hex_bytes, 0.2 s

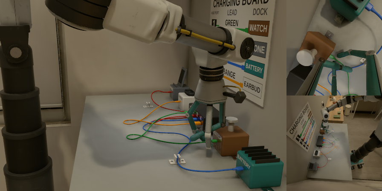R 186 351 726, 7 99 9, -97 9 -21, 45, tips 0 53 154, 13 8 175, -15 8 175. Base. Camera 362, 0 27 96, 100 0 0

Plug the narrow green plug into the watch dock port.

800800800800800800B7080080080081B81480D7DE80A80E800800800
